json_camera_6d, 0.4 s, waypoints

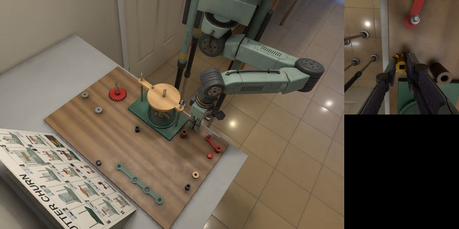R 97 34 908, -11 54 84, -59 64 -49, 19. Base. Camera 807, 11 -54 -84
{"arm": {"position": [0.097, 0.034, 0.908], "rotation": [0.802, 0.544, -0.248, -0.588, 0.643, -0.491], "gripper": 0.019}, "base": [0.000, 0.000, 0.000]}

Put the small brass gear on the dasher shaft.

{"arm": {"position": [0.082, -0.047, 0.850], "rotation": [0.485, 0.762, -0.429, -0.868, 0.360, -0.342], "gripper": 0.011}, "base": [0.000, 0.000, 0.000]}
